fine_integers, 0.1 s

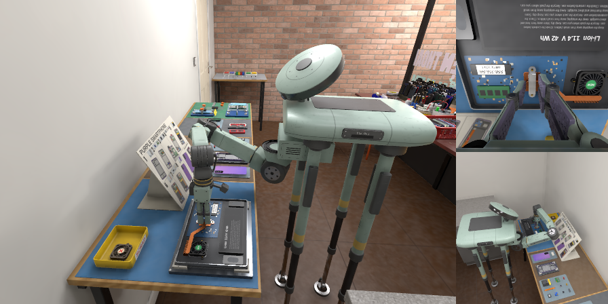R 469 296 45, 0 0 -100, -11 99 0, 23. Base. Camera 262 961 651, 16 -88 -45, -98 -18 0
46913,29629,4499,-1781,31349,68,2324,0,0,0

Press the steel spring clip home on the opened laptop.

46909,29624,4839,-1787,31352,61,2327,-4,1,0
